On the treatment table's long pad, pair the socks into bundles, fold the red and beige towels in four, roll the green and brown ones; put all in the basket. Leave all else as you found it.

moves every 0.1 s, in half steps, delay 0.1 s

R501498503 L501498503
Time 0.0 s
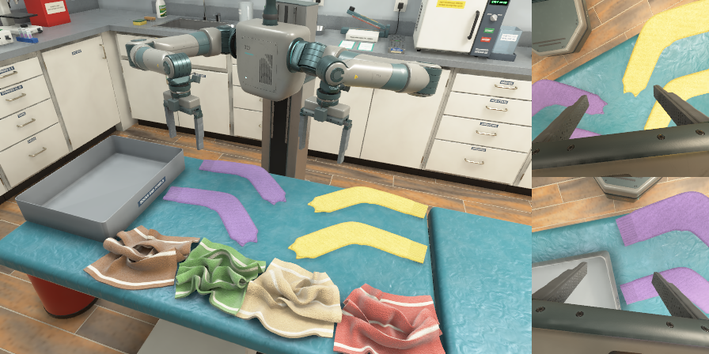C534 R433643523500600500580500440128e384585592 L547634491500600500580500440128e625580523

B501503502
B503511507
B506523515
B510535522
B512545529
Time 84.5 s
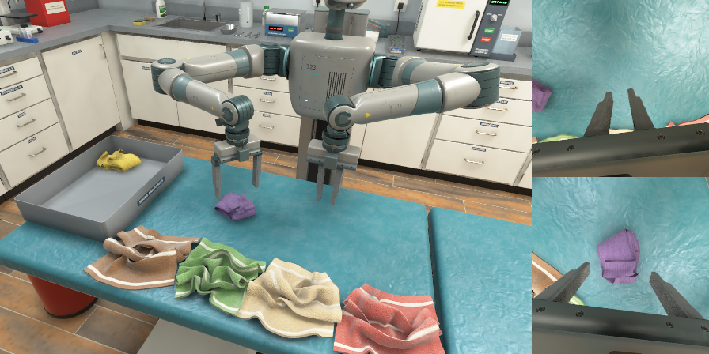C534 R481656470498600499582502557119e423586532 L546646447500600500595500468030e629563460

R496504509502458497500
R497504508501466498500
R497502505501478498500
hold
R501498503
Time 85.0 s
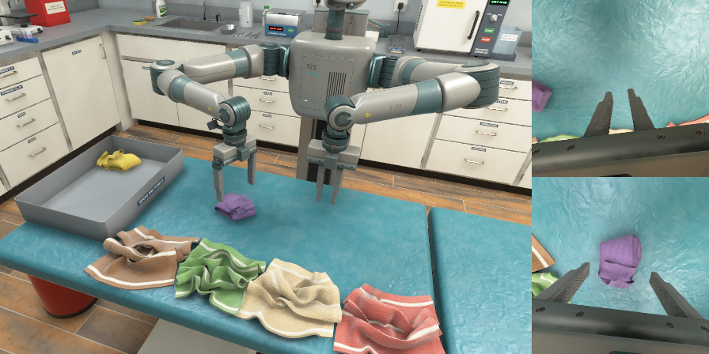C534 R480657471500600500568500573119e422587533 L546646447500600500595500468030e629563460

hold
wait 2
R500520500e499506497
R499544502
R499566502
R498574503
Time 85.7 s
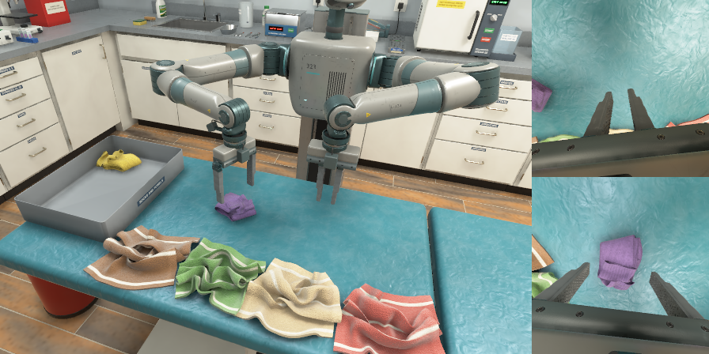C534 R480660471500600500568500574119e422588533 L546646447500600500595500468030e629563460

R498574503
R498570503
R500552504
hold
hold
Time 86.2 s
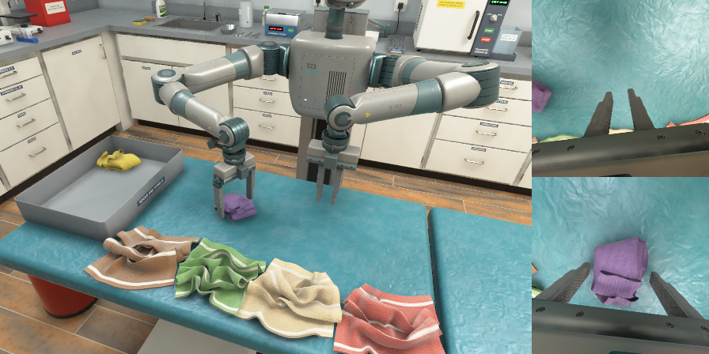C534 R480674472500600501568500574119e422596533 L546646447500600500595500468030e629563460

hold
R500498500
hold
R500498500500500500497
R502498501
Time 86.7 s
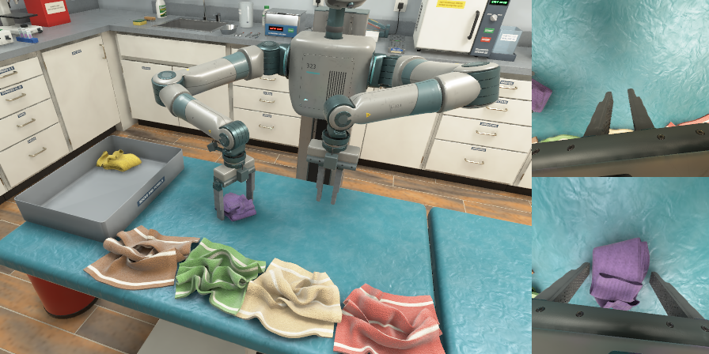C534 R479675472500600500568500574116e422597533 L546646447500600500595500468030e629563460

R502498501500500500497
hold
R502498501500500500497
hold
R501498503500500500497
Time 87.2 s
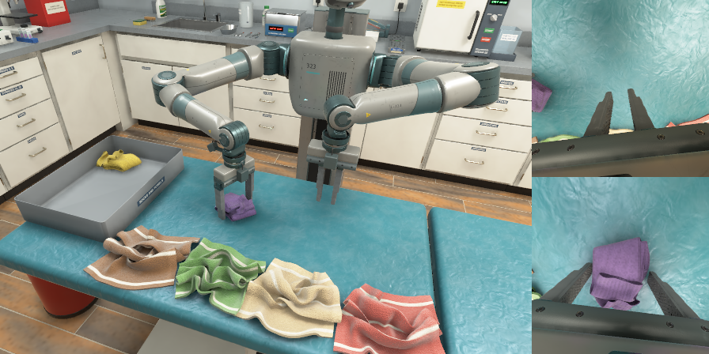C534 R480676472500600500568500574110e422597533 L546646447500600500595500468030e629563460

hold
R501498503500500500497
hold
R502498501500500500497
hold
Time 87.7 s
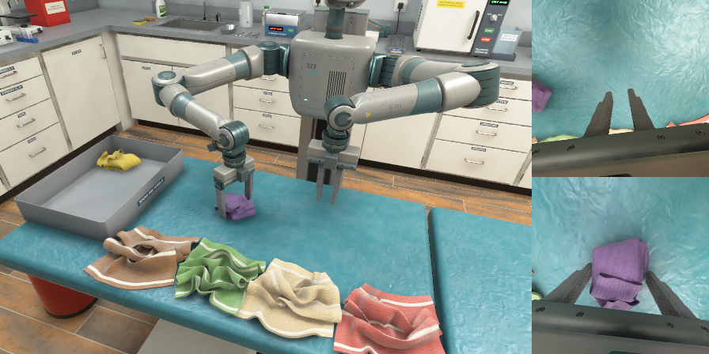C534 R479676472500600501568500574101e422597533 L546646447500600500595500468030e629563460

R502498501497500501497
hold
R499498502500500500497
R499498502500500500500
R502498501500500500497
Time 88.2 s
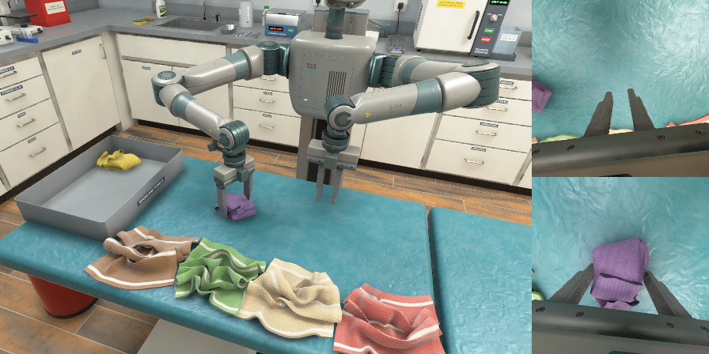C534 R479676472500600500568500574095e422597534 L546646447500600500595500468030e629563460

R502498501
R502498501500500500497
hold
R502498501500500500497
hold
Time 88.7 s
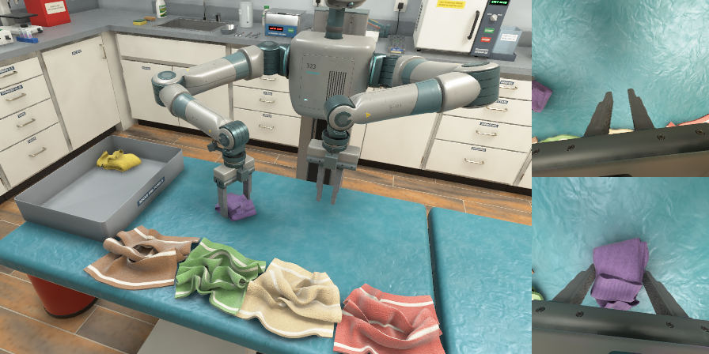C534 R479676472500600500568500574086e422597533 L546646447500600500595500468030e629563460

R501498503500500500497
hold
R501498503500500500497
hold
R502498501500500500497
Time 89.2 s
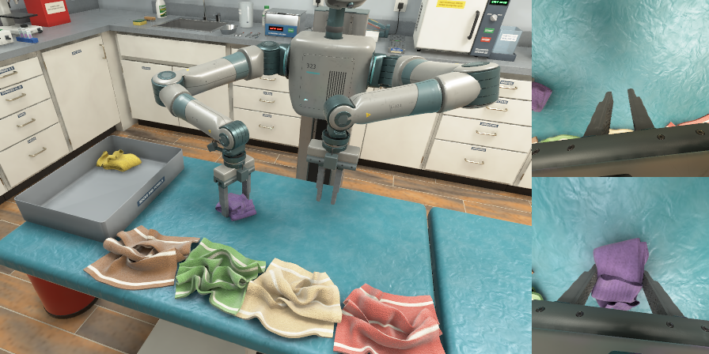C534 R479676472500600500568500574080e422597534 L546646447500600500595500468030e629563460

hold
R502498501500500500497
hold
R500498500500500500497
hold
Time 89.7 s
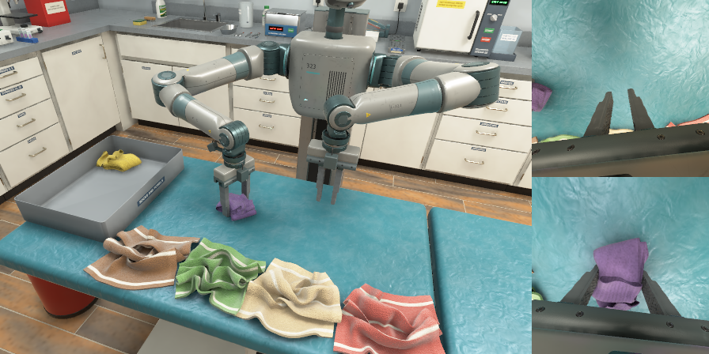C534 R480676472500600500568500574072e422597533 L546646447500600500595500468030e629563460

R499498502500500500497
R501498503
R501498503499500502497
hold
R502498501500500500497
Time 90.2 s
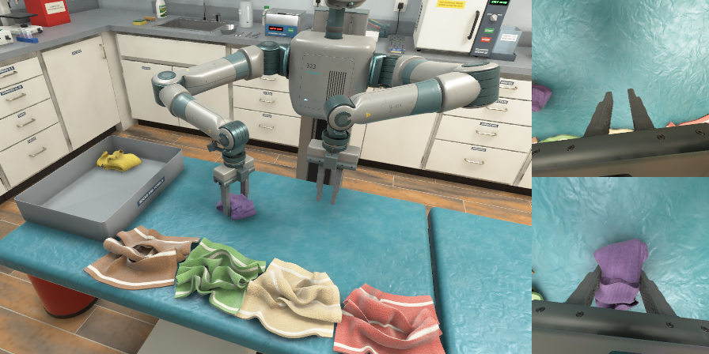C534 R479676472500600500568500574066e422597533 L546646447500600500595500468030e629563460

hold
R502498501500500500497
hold
R501498503500500500497
hold
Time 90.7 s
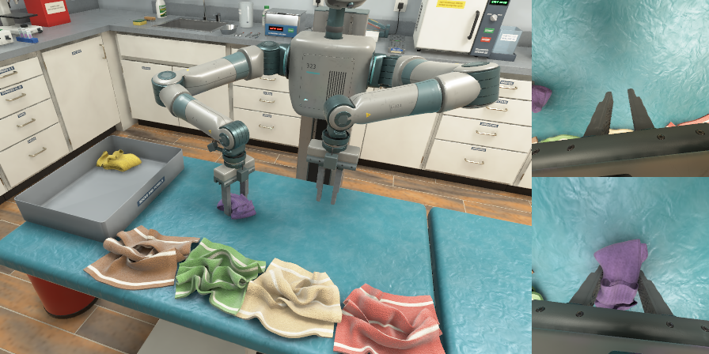C534 R480676472500600500568500574057e422597533 L546646447500600500595500468030e629563460

R499498502500500500497
hold
R502498501500500500497
R502498501
R502498501500500500497
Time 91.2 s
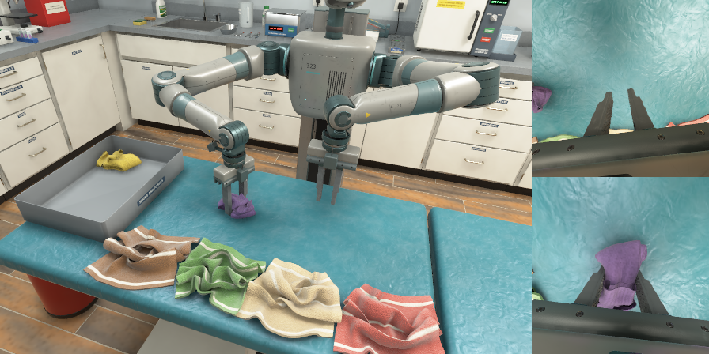C534 R479675472500600500568500574052e422597533 L546646447500600500595500468030e629563460

hold
R502498501499500502497
hold
R502498501500500500497
hold
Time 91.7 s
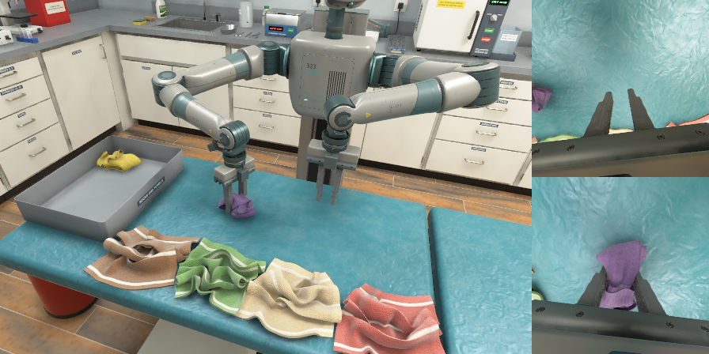C534 R480675472500600500568500574044e422597533 L546646447500600500595500468030e629563460

R499498502500500500497
hold
R501500503500500500497
hold
R502500501500500500497
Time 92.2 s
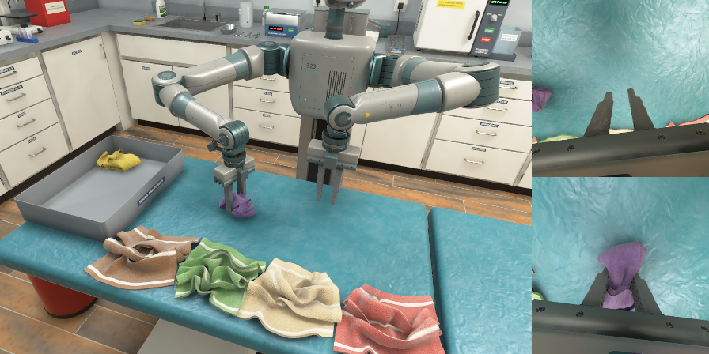C534 R479675472500600500568500574039e422597533 L546646447500600500595500468030e629563460

hold
R502498501500500500497
hold
R500498500500500500497
hold
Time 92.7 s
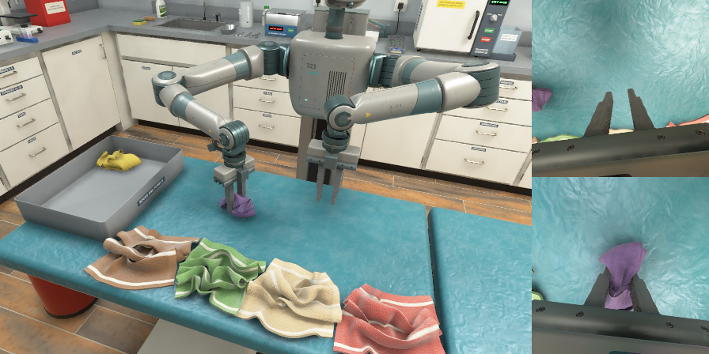C534 R480675472500600500568500574032e422597533 L546646447500600500595500468030e629563460

hold
R501500503
hold
R501496503
R501478503
R498452503e497472501
R491424506499500502497e490456508
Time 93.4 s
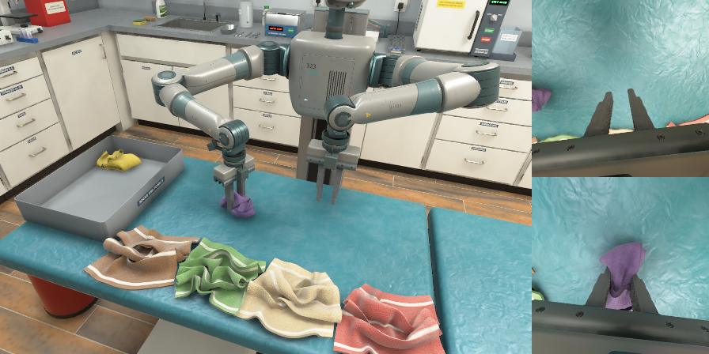C534 R479673472500600500568500574032e422596534 L546646447500600500595500468030e629563460

R486402510499500502496e488446511
R477400516500498500500e481448521 Le498504499
R466408523500494500500e475456531
R448420533500490500500e467462548
R431430544500488500500e457468563
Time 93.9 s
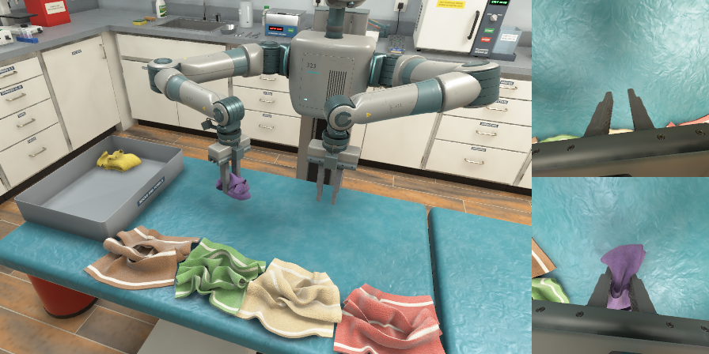C534 R475657474500600500566500575029e419587537 L546646447500600501595500468030e629563459

R415436554500488500500e452470578
R402440563500488500500
R393450569500488500500
R387458572502488501500
R388470573502488501500
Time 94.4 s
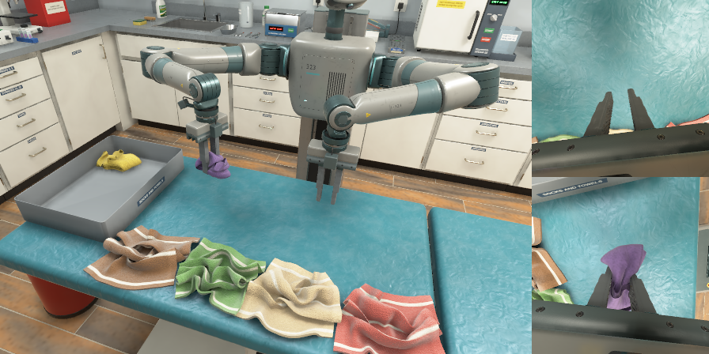C534 R455644487500600499559501581029e407581558 L546646447500600500595500468030e629563460

R392482571502486501497
R394490572502484501496e465502601
R394494572500484500508
R391496572500484500497
R389500576500484500500
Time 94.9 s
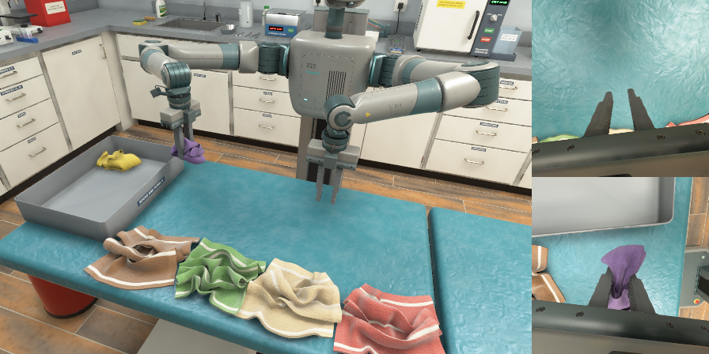C534 R435642500500600500552500586027e401582575 L546646447500600500595500468030e629563460

R392500575502484501500
R394500575501482503500
R403500568501482503500
R411502564499482502500
R421518556500484500500
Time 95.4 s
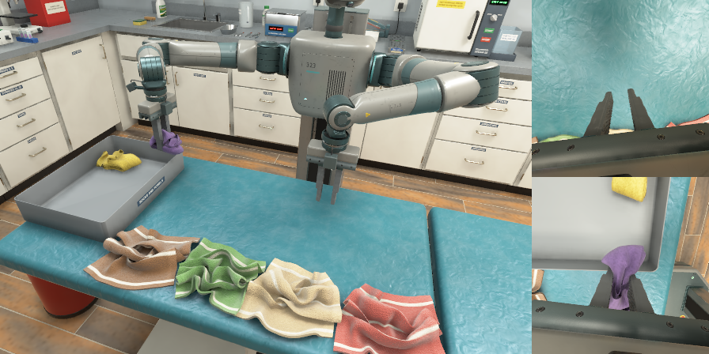C534 R414643514500600500541500591025e398584596 L546646447500600500595500468030e629563459

R430542550500486500500
R444574538502488501500
R460600529501490503500
R476614518
R489616510499496502500
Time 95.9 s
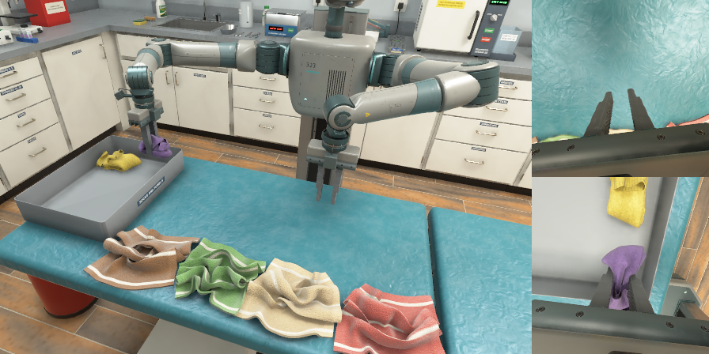C534 R402655522500600500533500594025e398587607 L546646447500600500595500468030e629563459

R497604505
R501586503
R502556501e498506489
hold
hold
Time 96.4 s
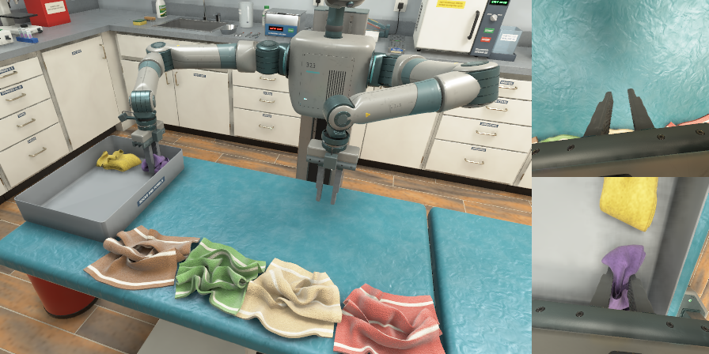C534 R401673523500600500532500595025e398591607 L546646447500600500595500468030e629563459

hold
hold
hold
R502500501
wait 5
R503500502500500500540
R503500502500500500540
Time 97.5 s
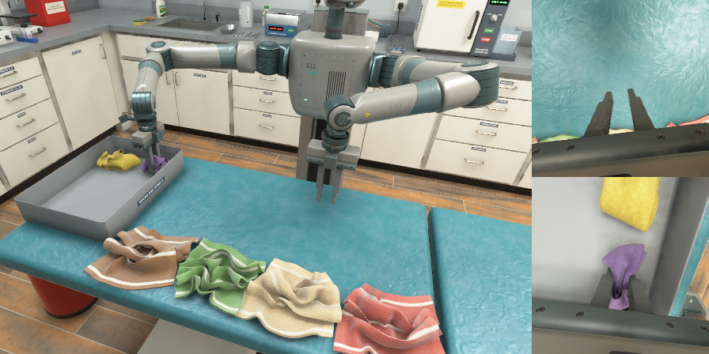C534 R401674523500600500532500595025e398591607 L546646447500600500595500468030e629563459

R502498501500500500540
R502498501500500500529
R502496501
hold
hold
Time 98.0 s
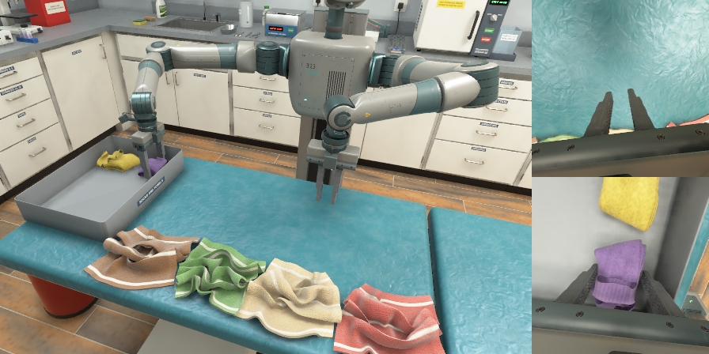C534 R401674523500600500532500595084e398591607 L546646447500600500595500468030e629563460

hold
hold
hold
R503496499
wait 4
R503480502
R503462502
R502436501
R502420501
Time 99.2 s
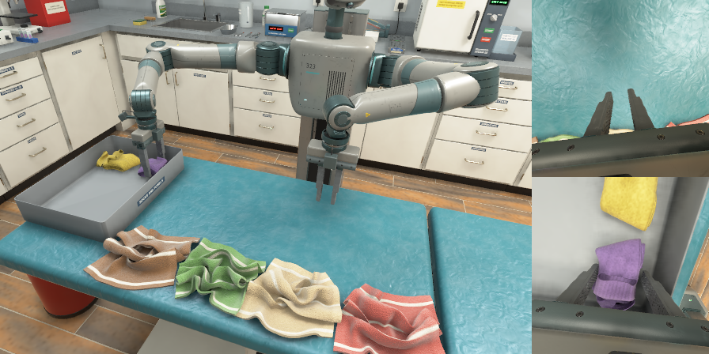C534 R401670523500600500532500595084e398590608 L546646447500600500595500468030e629563460

R503408499500506500500
R508404498500510500500
R519402493500518500500
R530404486500524500500
R541418481502532501500
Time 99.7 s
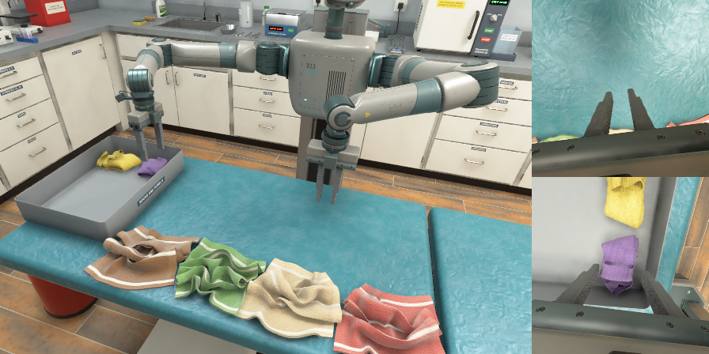C534 R403652522500600499539500592084e398587607 L546646447500600500595500468030e629563460

R549434477502536501500
R556452472500540500500
R563462469500544500500
R572468466500546500500e502482446
R580474461500546500500e504482436
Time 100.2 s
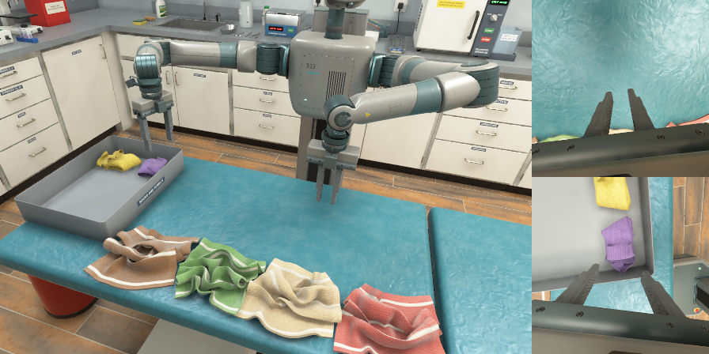C534 R414641516500600500563501578084e398584599 L546646447500600500595500468030e629563459

R590478456500546500500e505480429
R594484454500546500500
R589488458501540498500
R575492465501532498500
R550494478499520497500
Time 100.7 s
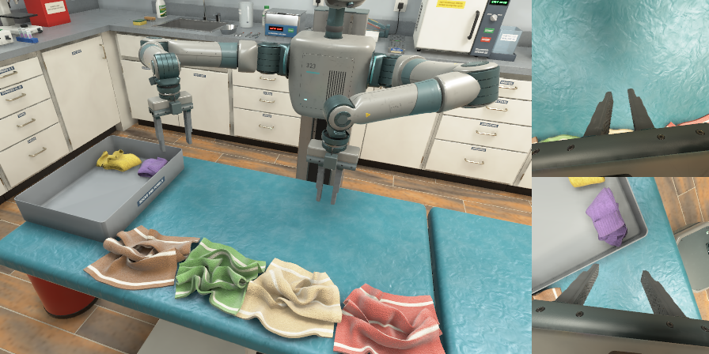C534 R430639507500600500583500556084e399581586 L546646447500600500595500468030e629563459

R528496490
R511498498500504500500
R504498500500502500500
R504498500
hold
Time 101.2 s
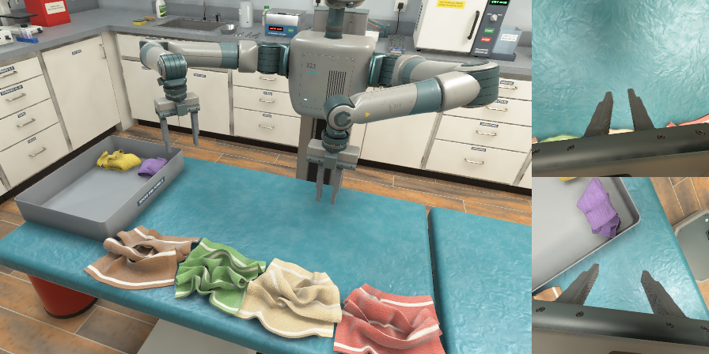C534 R434638506500600500585500552084e400581583 L546646447500600500595500468030e629563459

hold
B500501500
B501507500
B503519500
B506534499
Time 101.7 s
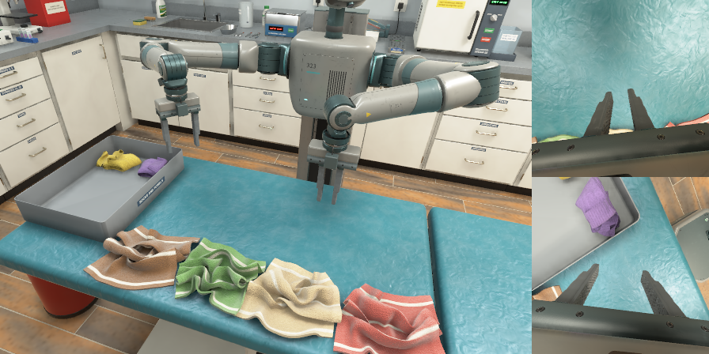C534 R435639505501600500585499552084e400581582 L547646447500600500595500468030e630563459

B508546499
B509555499
B510560499
B511562498
B510560499
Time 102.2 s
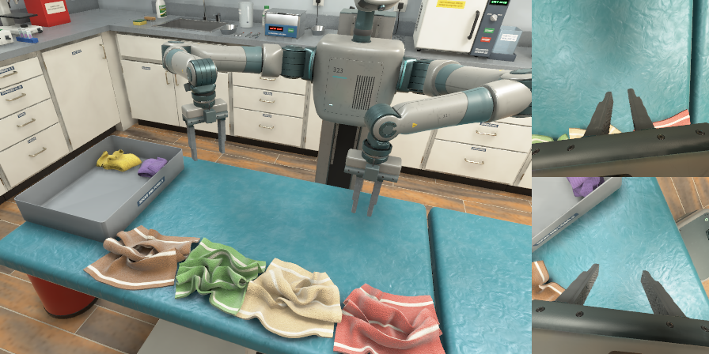C534 R463638491500600500586500552084e428581568 L574646432500600500595500468030e657563444

B509554499
B507545500
R498498503 B506534500
B503521500
hold
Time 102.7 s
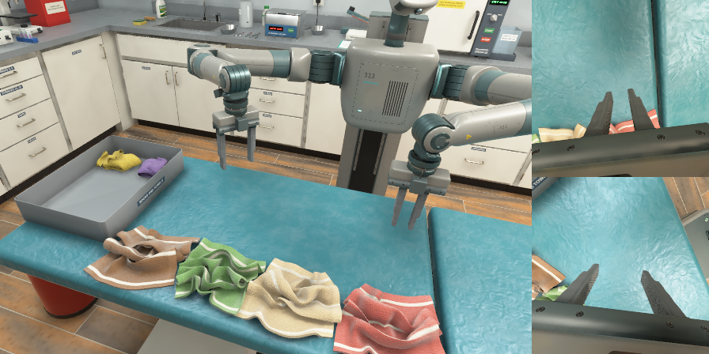C534 R482638481500600500586500552084e448581559 L594646422500600501595501467030e676563434

hold
hold
hold
hold
hold
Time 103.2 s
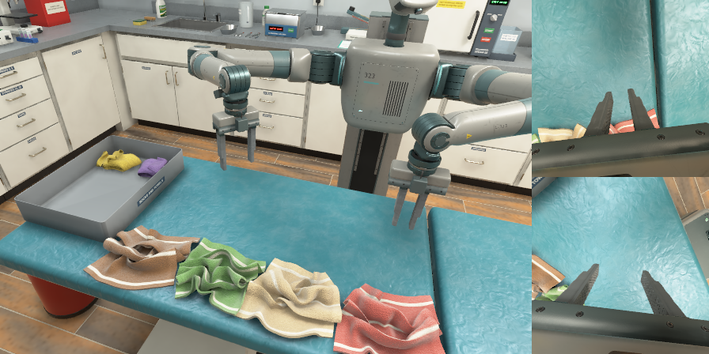C534 R481639481500600500586500552084e448581559 L593646422500600500595500467030e676563434

hold
hold
R518498488500500500497 L504498498500506500510
R537498469 L505500492500514500500
R562498445500500500497 L509502482500524500500
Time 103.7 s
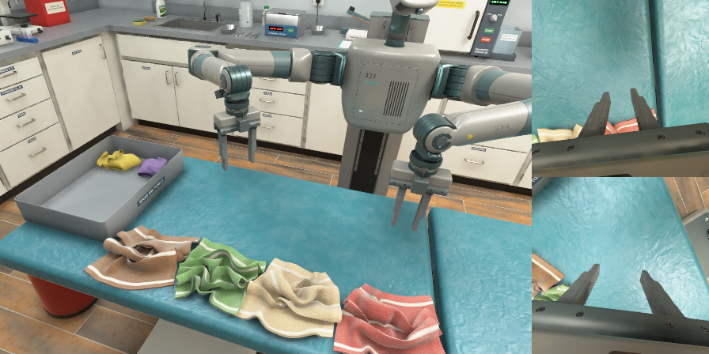C534 R482638480500600500586500552081e448581558 L593646422500600500594500466040e676563434

R578500427 L512502477500530500500
R589502417500500500497 L512504474499536502500
R593504412e543490382 L512504474499538502500
R595506412499500502497 L511506472499538502500
R595506412 L511508472500538500500e499512497
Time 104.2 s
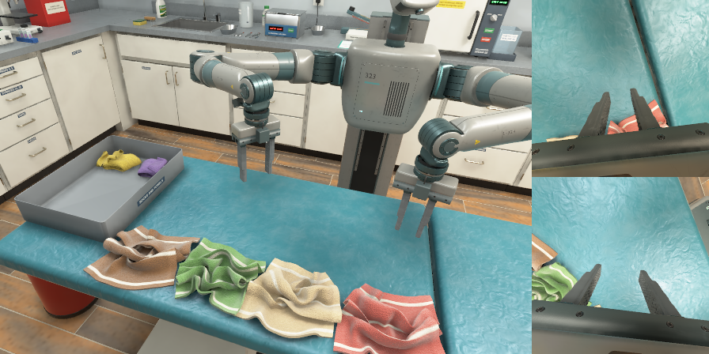C534 R497639465500600501586499551072e453580540 L595647417500600500584500446040e678565433

R595508412497500501497 L511508469500538500500
R594508413 L511508469500538500500
R594512413498500499497 L511510469499538502500
R594512413 L511510469499538502500
R593512415500502500497 L511512469499538502500
